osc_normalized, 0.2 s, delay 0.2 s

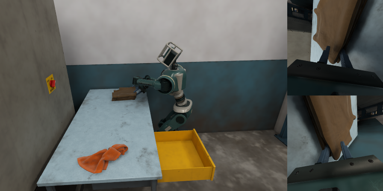R 559 -169 861, 71 42 -56, 49 27 83, 35. L 468 -23 859, 72 40 -56, -48 -29 -83, 33. Base. Camera -371 1716 1686, 36 -84 -41, -92 -39 -1

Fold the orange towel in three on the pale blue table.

[-0.068, -0.025, 0.103, -0.049, 0.069, -0.003, 0.36, -0.079, -0.022, 0.104, -0.049, 0.078, -0.003, 0.40, 0.000, 0.000, 0.000]
